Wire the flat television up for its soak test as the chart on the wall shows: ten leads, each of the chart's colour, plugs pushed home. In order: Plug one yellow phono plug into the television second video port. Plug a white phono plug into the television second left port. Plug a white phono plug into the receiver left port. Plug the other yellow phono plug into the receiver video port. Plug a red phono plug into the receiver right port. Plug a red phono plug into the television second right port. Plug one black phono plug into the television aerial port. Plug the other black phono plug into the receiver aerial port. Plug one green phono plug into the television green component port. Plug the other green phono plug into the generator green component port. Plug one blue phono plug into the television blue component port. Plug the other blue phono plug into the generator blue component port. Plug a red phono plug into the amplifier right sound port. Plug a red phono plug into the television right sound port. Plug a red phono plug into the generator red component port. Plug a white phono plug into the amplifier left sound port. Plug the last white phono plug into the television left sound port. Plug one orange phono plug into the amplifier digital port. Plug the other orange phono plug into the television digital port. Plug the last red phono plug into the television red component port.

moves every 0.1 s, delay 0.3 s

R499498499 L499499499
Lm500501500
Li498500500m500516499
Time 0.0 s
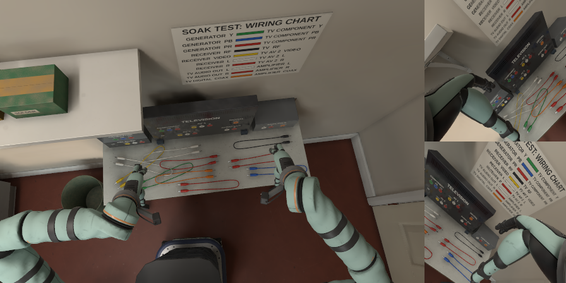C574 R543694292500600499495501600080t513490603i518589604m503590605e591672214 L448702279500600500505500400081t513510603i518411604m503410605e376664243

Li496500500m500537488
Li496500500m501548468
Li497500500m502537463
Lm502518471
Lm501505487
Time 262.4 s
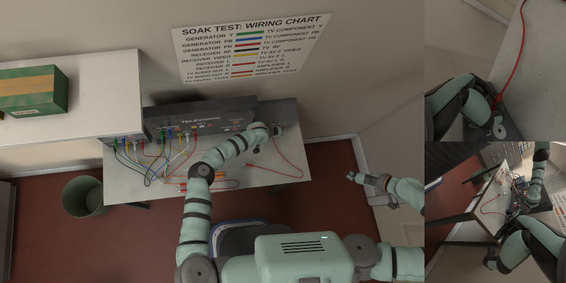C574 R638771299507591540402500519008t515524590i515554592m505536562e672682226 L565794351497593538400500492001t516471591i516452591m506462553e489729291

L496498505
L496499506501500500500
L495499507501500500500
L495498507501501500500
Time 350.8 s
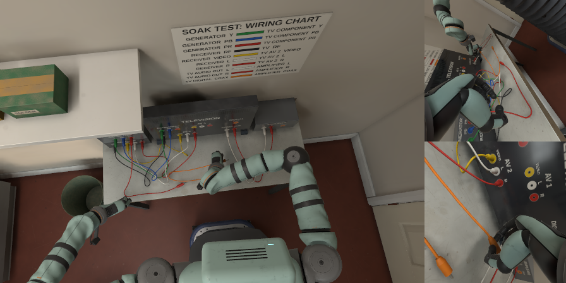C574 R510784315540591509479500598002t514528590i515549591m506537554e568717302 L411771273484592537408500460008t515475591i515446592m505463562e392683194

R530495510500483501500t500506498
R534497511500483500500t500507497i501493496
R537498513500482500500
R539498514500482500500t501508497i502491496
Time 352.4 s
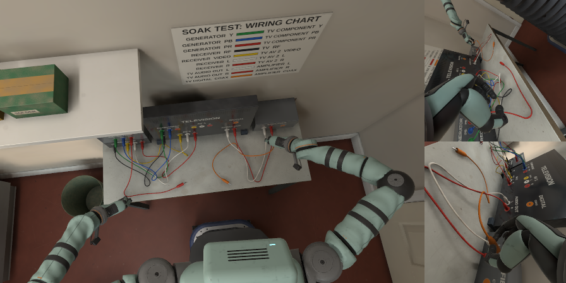C574 R566781337510593536403501526001t515529590i517548592m506537552e629695278 L411771273484592537408500460008t515475591i515446592m505463562e391683194

R514507504500489500500t500503499
R517513505500486501500t500505498i501495497
R516518506500484501500t500506497i501494497
R513520509500485500500t500507497i501493496
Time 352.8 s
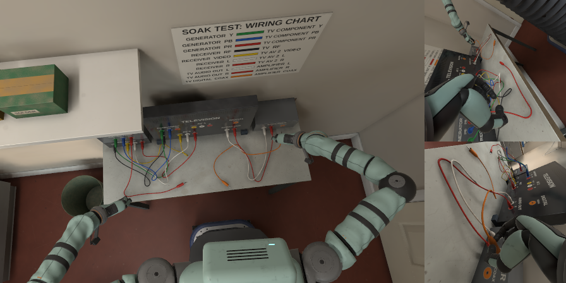C574 R573783340505593537401501512002t515528591i516548591m506537553e633704275 L411771273484592537408500460008t515475591i515446592m505463562e391683194

R509518512500488500500t500508497m500500499 L500499499
R503512515t500508497i501492496e490525508
R499505515501499500500e491520507
R499501508501500500500e494510505
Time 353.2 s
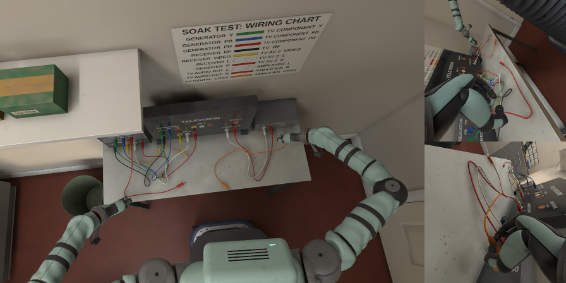C574 R578790344497593537400500491001t515528590i516548591m506537553e634714276 L411771273484592537408500460008t515475591i515446592m505463562e391683194

hold
Rt501505498i501495497
Rt501503499i501496498
Rm500500501
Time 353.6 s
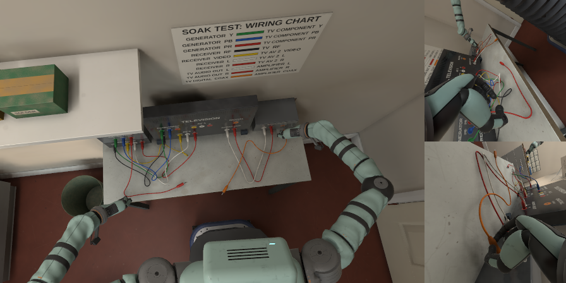C574 R579794349494593537401500486001t514529590i515548592m506537552e630722278 L411771273484592537408500460008t515475591i515446592m505463562e392683194

Rt500503499
hold
R499499499
hold
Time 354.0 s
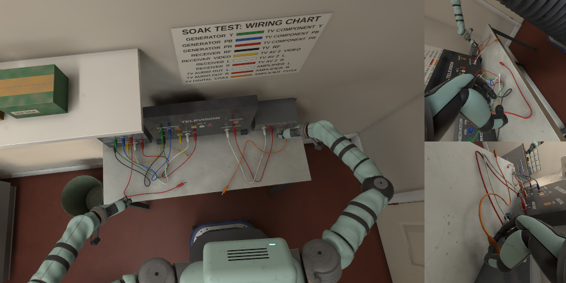C574 R579794349494593537401500486002t515528591i516548592m506537552e630722278 L411771273484592537408500460008t515475591i515446592m505463562e391683194

hold
R500497500
R499496501
R498497502
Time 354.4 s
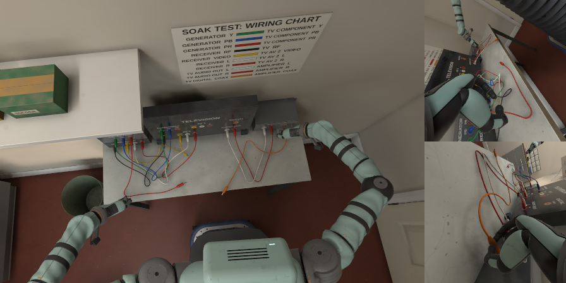C574 R579794349494593537401500486002t515528591i516548592m506537553e630722278 L411771273484592537408500460008t515475591i515446592m505463562e391683194

R499498503
R500498504e496506503
R500499504e496508502
Re497505502
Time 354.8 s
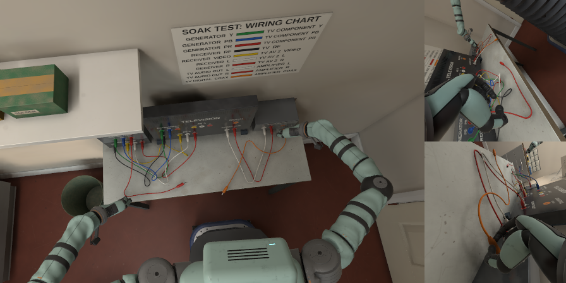C574 R578794350494593537401500486002t515528591i516548592m506537553e630722279 L411771273484592537408500460008t515475591i515446592m505463562e391683194

Rt500504498i501496497m500500501
R500498500t500505498i501495497
Rt500506497i501494496m500500499
Rt500507497i501493496
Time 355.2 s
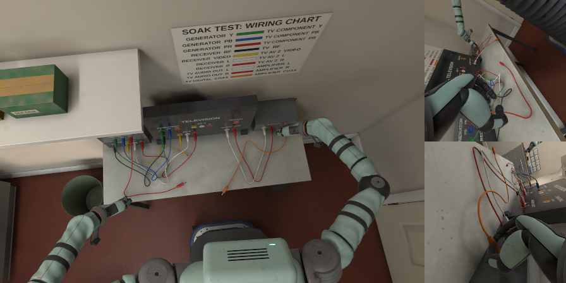C574 R578794352494593537401500486002t515528591i516548592m506537553e629724279 L411771273484592537408500460008t515475591i515446592m505463562e391683194

Rt500510495i501490494m500500499
R500499501t502516491i503485489m500500501
R500498503500499500500t503521487i505481485m500500501
R501498504501499500500
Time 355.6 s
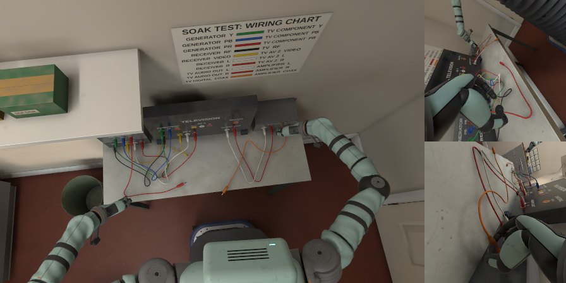C574 R578794352494593537401500486002t515528590i516548591m506538553e629724279 L411771273484592537408500460008t515475591i515446592m505463562e391683194

R501498504501499500500i505480484m500500499
R501498504501499500500
R501497504501499500500
R501497506501499500500
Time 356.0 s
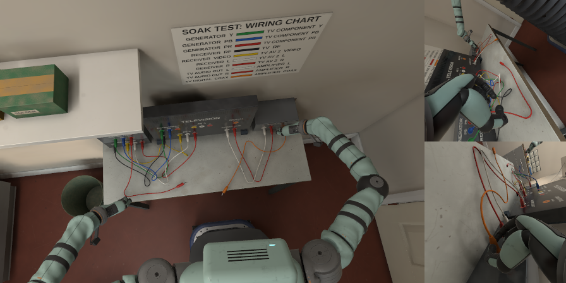C574 R578794353494593538401500485001t515529590i515548591m506537554e628725280 L411771273484592537408500460008t515475591i515446592m505463562e391683194

R501497507
R501497508501500500500
R501497508502499500500
R501497509i505480485e495508502
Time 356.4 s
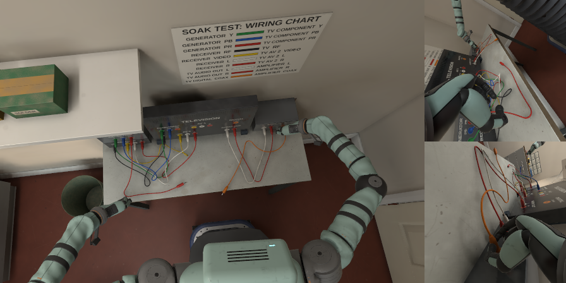C574 R578794353493592538402500482000t516530590i516548591m506537553e627725281 L411771273484592537408500460008t515475591i515446592m505463562e391683194

R501497509e495509502
hold
hold
hold
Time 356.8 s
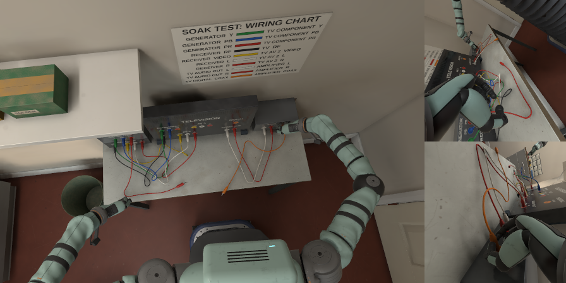C574 R577794355493592539402501481000t518531589i516549592m506537553e626727281 L411771273484592537408500460008t515475591i515446592m505463562e391683194

hold
hold
hold
hold
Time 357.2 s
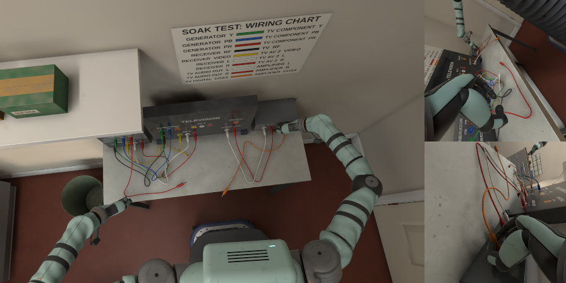C574 R577794355493592539402501481000t518531589i515549592m506537553e625728281 L411771273484592537408500460008t515475591i515446592m505463562e391683194

hold
hold
hold
hold
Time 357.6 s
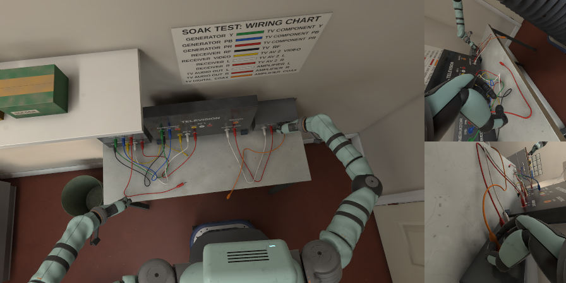C574 R577794355493592539402501481000t518531589i515549592m506537553e625728281 L411771273484592537408500460008t515475591i515446592m505463562e391683194

hold
hold
hold
hold
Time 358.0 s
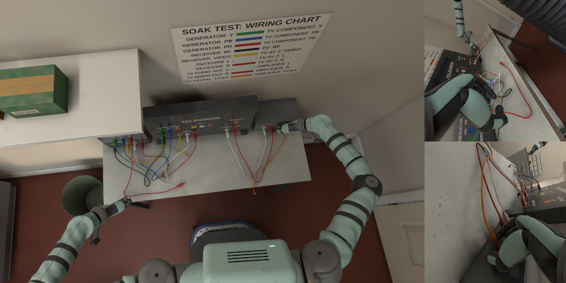C574 R577794355493592539402501481000t518531589i515549592m506537553e625728281 L411771273484592537408500460008t515475591i515446592m505463562e391683194

hold
hold
hold
hold
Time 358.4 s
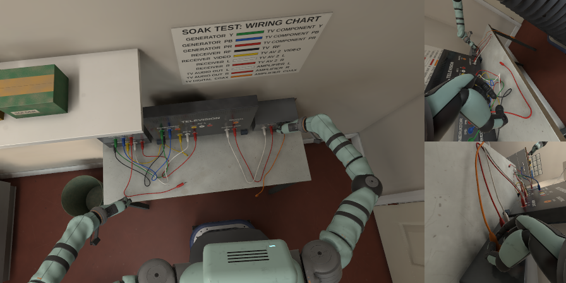C574 R577794355493592539402501481000t518531589i515549592m506537553e625728281 L411771273484592537408500460008t515475591i515446592m505463562e391683194

hold
hold
hold
hold
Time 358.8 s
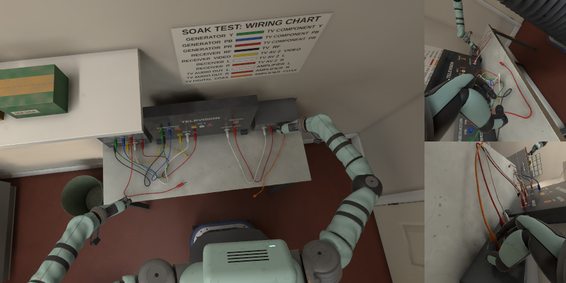C574 R577794355493592539402501481000t518531589i515549592m506537553e625728281 L411771273484592537408500460008t515475591i515446592m505463562e391683194

hold
hold
hold
hold
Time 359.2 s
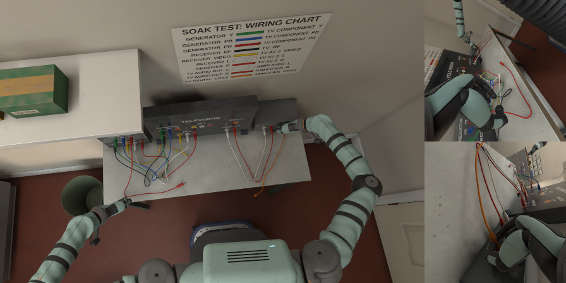C574 R577794355493592539402501481000t518531589i515549592m506537553e625728281 L411771273484592537408500460008t515475591i515446592m505463562e391683194

hold
hold
hold
hold
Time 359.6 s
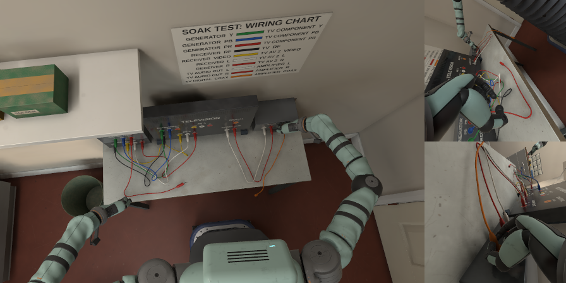C574 R577794355493592539402501481000t518531589i515549592m506537553e625728281 L411771273484592537408500460008t515475591i515446592m505463562e391684194

hold
R502496503t499513493i503485491
R502496501t500503499i501496499
R502496500t500499500i500501500
R502496500t500498500
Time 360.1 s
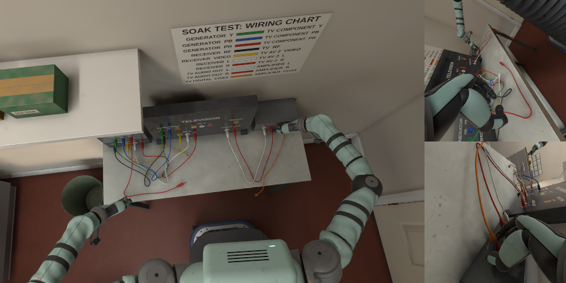C574 R577794355493592539402501481000t518531589i515549592m506537553e625728281 L411771273484592537408500460008t515475591i515446592m505463562e391684194

R501489498t499498500i499501499
R501482493t500500499i500498499
R500481483499502501500t499496500i499503499m500500501
R495483473499505501500t498495501i499505500m500499505
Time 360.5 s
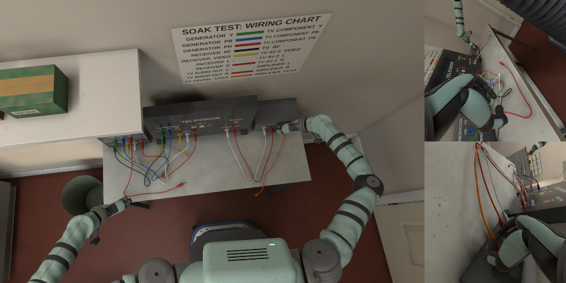C574 R578793356493592540402501481002t519530589i515551593m506537553e626728281 L411771273484592537408500460008t515475591i515446592m505463562e391683194

R484488470497509500500t497495502m500498506
R474492471496513501500t497496501m500499506e506479496
R467496470496513501500t498498501i500501500m500500505
R463498467496511501500m500501504
